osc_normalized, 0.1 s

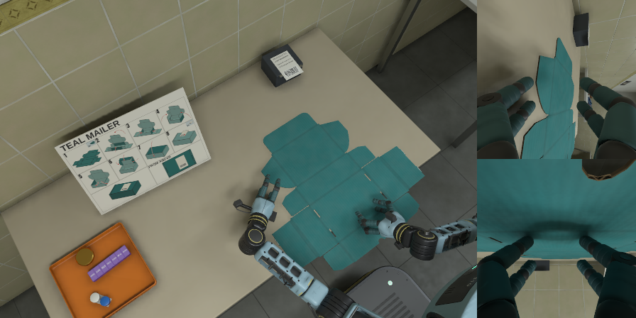R 405 -24 30, 77 -1 -64, 1 100 0, 58, tips 19 -37 132, 19 37 131, -19 37 131, -19 -37 131. L 662 196 53, 56 -75 -34, 8 -36 93, 58, tips 19 37 131, 19 -37 131, -19 -38 131, -19 37 131. Base. Camera 344 538 1331, 33 -23 -92, -58 -81 -1

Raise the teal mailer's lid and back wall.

[-0.002, 0.000, -0.009, 0.000, 0.000, 0.000, -0.03, 0.000, 0.000, 0.000, 0.000, 0.000, 0.000, 0.000, 0.000, 0.000, 0.000, 0.000, 0.000, 0.000, 0.000, 0.000, 0.000, 0.000, 0.000, -0.04, 0.000, 0.000, 0.000, 0.000, 0.000, 0.000, 0.000, 0.000, 0.000, 0.000, 0.000, 0.000, 0.000, 0.000, 0.000]
